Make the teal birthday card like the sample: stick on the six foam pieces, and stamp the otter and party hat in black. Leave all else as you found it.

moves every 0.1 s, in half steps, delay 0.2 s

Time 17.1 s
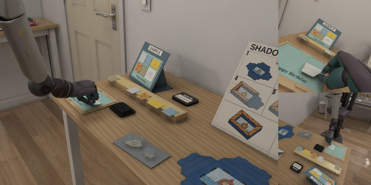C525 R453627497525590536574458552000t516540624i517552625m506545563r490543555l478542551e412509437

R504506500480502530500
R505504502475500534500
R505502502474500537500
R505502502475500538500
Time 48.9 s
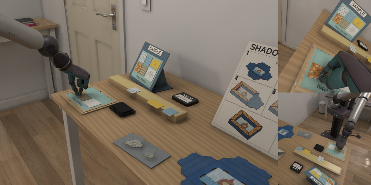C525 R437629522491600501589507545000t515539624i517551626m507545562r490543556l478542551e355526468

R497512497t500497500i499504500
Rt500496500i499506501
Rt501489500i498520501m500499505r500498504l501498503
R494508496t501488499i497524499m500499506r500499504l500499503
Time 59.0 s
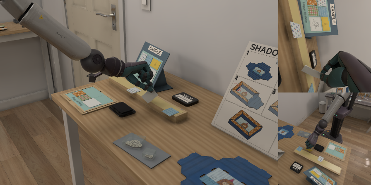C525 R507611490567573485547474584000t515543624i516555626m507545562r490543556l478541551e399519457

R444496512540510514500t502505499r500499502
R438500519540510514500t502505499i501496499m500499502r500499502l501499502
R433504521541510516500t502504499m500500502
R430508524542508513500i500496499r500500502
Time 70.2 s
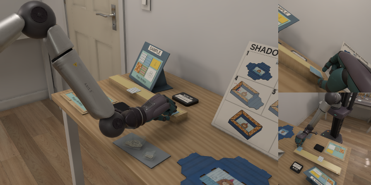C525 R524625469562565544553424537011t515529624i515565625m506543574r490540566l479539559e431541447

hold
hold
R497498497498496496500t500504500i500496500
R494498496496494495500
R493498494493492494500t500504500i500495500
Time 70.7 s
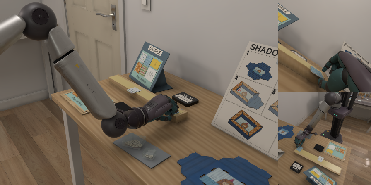C525 R525625470562565544553424537010t515529624i515565625m506543574r490540566l479539559e431542447

R493496494491490493500t500504500i501495500
R493494494490488491500t500504500i501495500
R493496494487486490500t500504500i501495500
R494496496487486490500t499504500i500495500
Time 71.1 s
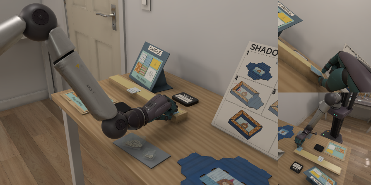C525 R524625469563564544549423542003t515533624i516560625m506543574r490540566l479539559e431542447

R497496497485486491500t499504500i500495500
R498494501475490493500t500504500i501495500
R497494503465496493500t500505500
R497492508455500495500t501505498i501494498e455480538
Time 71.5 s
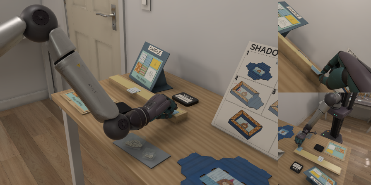C525 R523625469563564545541424551000t515538624i516554626m506543574r490540566l479539559e431543447

R496490510450504494500t501514495i502485494m500500498r500500498l500500498e448476541
R495492513450504494500t503523489i504478489m500500497r500500497e442476543
R493492514450506494500t503527488i504478489m500500497l501500497
R491494515449508493500m500500497r500500497
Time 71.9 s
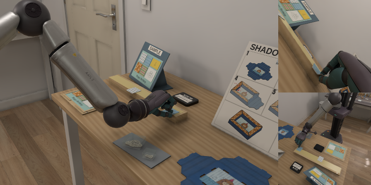C525 R523624470565571528538438569000t515537625i517551625m506543573r490540565l479539558e426540451

R490494517449510493500t503523490m500500497r500500497l501501498
R489496520451512492500t503522490i504476488m500500497l501501498
R489496520454512493500m500500497r500500497l500500498
R489492520458512493500m500500497l500500498
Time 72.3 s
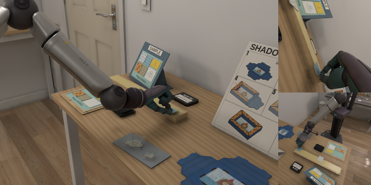C525 R523623471569573504539458582000t515541624i517552626m506543569r490540561l479540556e416537458

R488486518466510497500
R489480515478508498500m500500497r499501498l500501498
R491476510
R493474505t504517493i504480490m500501498l500501498
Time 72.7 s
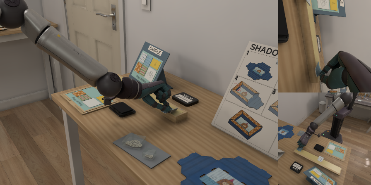C525 R522622473571569484543476587000t515542623i517552626m506543566r491540559l479540553e407537464

R493470505t504510496i502487494r500501498
R493466503t504508498i501490496m500501499l500501499
R492466501m500501499r500501499
R493474499r500502499
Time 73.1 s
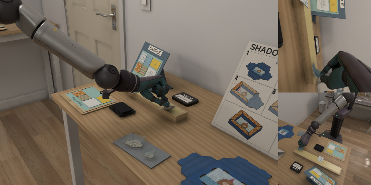C525 R521618475570568480545479587000t513542623i517552625m506544563r490541557l478541552e403534465

Rt505509497i502489496
hold
hold
hold
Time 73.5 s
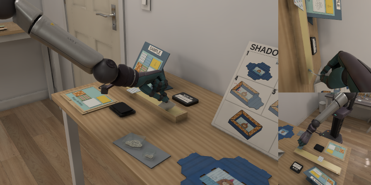C525 R520614475570568480545479587000t514541624i516552626m506545562r490543556l478542551e402530463

R490496502507502501500t504507498i501491497
R483494505517504506500t504505498i501493497
R470492510527506508500t504504499i501494498m500500501r500500501
R462492513535508512500i501495498m500499502r500499502l501499501e491474489
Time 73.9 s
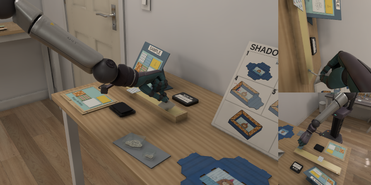C525 R519614475570569481545478586000t514541624i516552626m506545562r490543555l478542551e402530463

R451494522538508515500t504504499m500499503l501499502e482474492
R437494532540508514500i500496499r500499502e472474496
R418498548540508514500t503504499m500500502r500500502l500500502e457478505
R402502562538508513500m500500502r500500502
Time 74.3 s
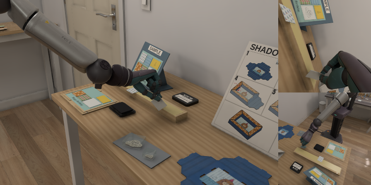C525 R513613479564576492551465579000t515540624i517552625m506544565r490542557l479541552e400526462

R393504572536508513500t501503499
R388508576533508512500r500499501l500499501
R388508576533508512500t501504499m500500501
R388508574533508512500
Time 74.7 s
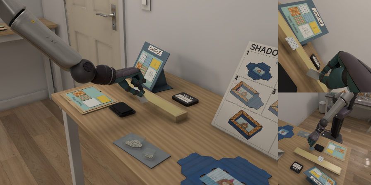C525 R499614488559580505556455569000t516539624i516552626m506544567r490542559l478541554e392523463

R388506574535508512500
R388508574535508512500e414512518
R389510573535506512500e416518517
R397514570532506511500e422522515
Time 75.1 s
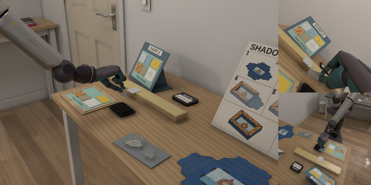C525 R479615503553582520563446555000t516539624i516552626m506544568r490541560l478540555e379522466

R409518559532506511500
R425522548528506510500
R439522536525506509500
R453522528520504507500
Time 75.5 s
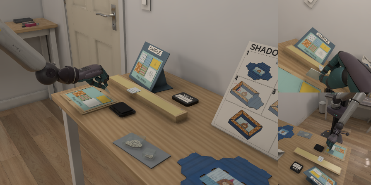C525 R462618514549581533569441542000t516539624i516552626m506544568r490541560l478540555e366525468

R466526512514502503500
R477528501
R484528493502500504500
R488522492497500508500
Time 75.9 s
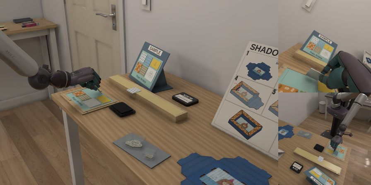C525 R454622519547578541572439534000t516539624i516552626m506544568r490541560l478540555e362528470

R493514492492500512500t500504499l501500500
R495508493490500513500
hold
R498502496496500506500
